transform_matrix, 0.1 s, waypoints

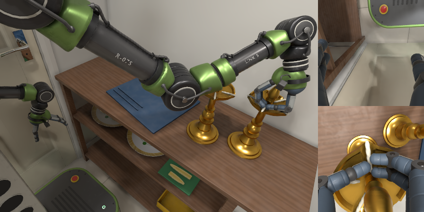R 534 -599 1052, -14 19 -97, 10 98 17, 0, tips 0 -9 129, 12 7 131, -12 7 131. L 159 206 655, 17 -3 -99, -97 17 -17, 126, tips 0 75 145, 12 -74 147, -12 -74 147. Base. Camera -74 -597 1466, 62 42 -67, 61 -79 7
right matrix: -0.985 0.095 -0.145 0.534 0.068 0.980 0.185 -0.599 0.160 0.173 -0.972 1.052; gripper: 0.000; thumb: 0.000 -0.009 0.129; index: 0.012 0.007 0.131; middle: -0.012 0.007 0.131
left matrix: -0.175 -0.970 0.170 0.159 -0.985 0.172 -0.031 0.206 0.001 -0.173 -0.985 0.655; gripper: 0.126; thumb: 0.000 0.075 0.145; index: 0.012 -0.074 0.147; middle: -0.012 -0.074 0.147
base: 0.000 0.000 0.000

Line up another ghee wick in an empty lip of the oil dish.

right matrix: -0.985 0.094 -0.145 0.533 0.066 0.981 0.184 -0.599 0.160 0.172 -0.972 1.051; gripper: 0.006; thumb: 0.000 -0.013 0.129; index: 0.012 0.011 0.131; middle: -0.012 0.011 0.131
left matrix: -0.182 -0.967 0.180 0.159 -0.983 0.179 -0.035 0.206 0.002 -0.183 -0.983 0.655
base: 0.000 0.001 0.000
